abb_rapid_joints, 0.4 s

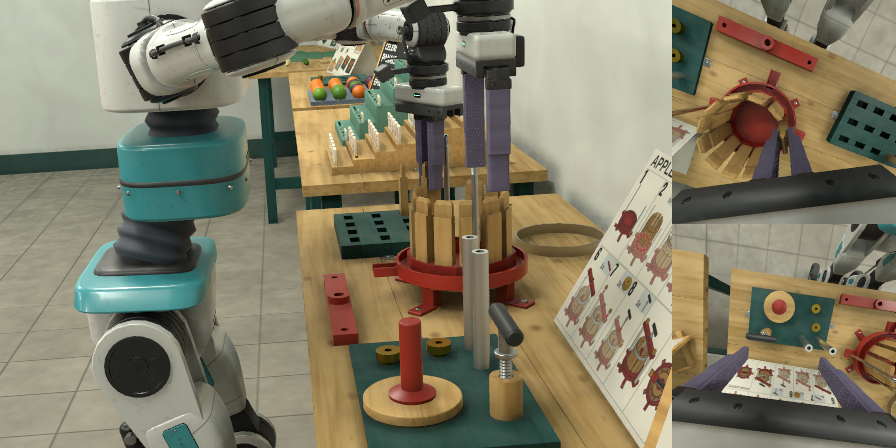R joints 112 67 -97 94 100 -103 27, 450 -401 303, 0 0 -100, -1 100 0, 128. L joints 91 25 -91 98 -90 90 -76, 446 74 182, 0 0 -100, -52 85 0, 15. Torso joints 377. Base. Camera 229 -1552 554, 3 97 -26, 100 -4 -5
T_ROB_R: MoveAbsJ [112.3,66.7,-97.1,93.6,99.7,-102.6,27.0], vmax, fine, tool0;
T_ROB_R: g_MoveTo 128.0;
T_ROB_L: MoveAbsJ [90.8,25.2,-90.9,98.4,-89.5,89.5,-75.6], vmax, fine, tool0;
T_ROB_L: g_MoveTo 14.8;
Set_torso [376.5];
Set_base [0.0,0.0,0.0];

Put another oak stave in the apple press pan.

T_ROB_L: MoveAbsJ [90.3,25.3,-91.1,98.4,-90.1,88.9,-75.6], vmax, fine, tool0;
T_ROB_L: g_MoveTo 0.0;
Set_base [-0.2,0.0,0.0];
